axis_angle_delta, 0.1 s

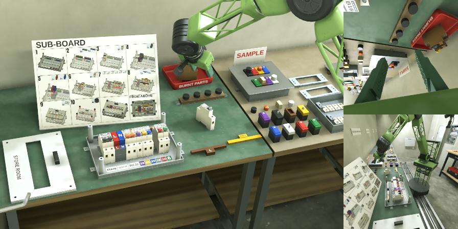R 880 -186 156, 0 -57 -82, 100 -1 1, 56. Base. Camera 176 1213 1165, 40 -68 -61, -84 -54 5

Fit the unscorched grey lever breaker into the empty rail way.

position: -3.7 3.7 -0.2; rotation: 0.05 0.05 -1.00 7.2
base: 0.0 0.0 0.0
